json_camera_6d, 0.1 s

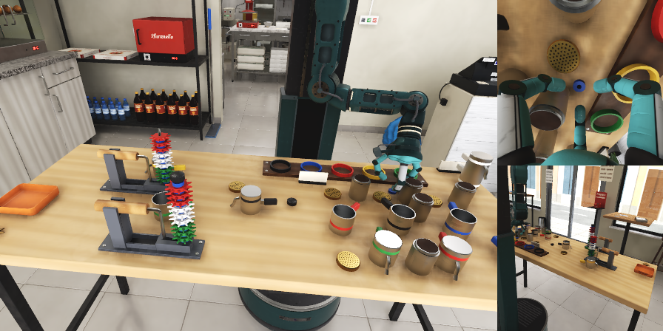R 448 57 889, -3 86 51, 30 -48 82, 48, tips 0 -33 139, 27 16 137, -27 16 137. Base. Camera 521, 3 -86 -51
{"arm": {"position": [0.448, 0.057, 0.889], "rotation": [-0.952, -0.180, 0.247, 0.304, -0.478, 0.824], "gripper": 0.048, "thumb": [0.000, -0.033, 0.139], "index": [0.027, 0.016, 0.137], "middle": [-0.027, 0.016, 0.137]}, "base": [0.000, 0.000, 0.000]}

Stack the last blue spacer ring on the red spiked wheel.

{"arm": {"position": [0.451, 0.068, 0.895], "rotation": [-0.950, -0.183, 0.254, 0.312, -0.476, 0.822], "gripper": 0.040, "thumb": [0.000, -0.029, 0.136], "index": [0.024, 0.014, 0.137], "middle": [-0.025, 0.014, 0.137]}, "base": [0.000, 0.000, 0.000]}
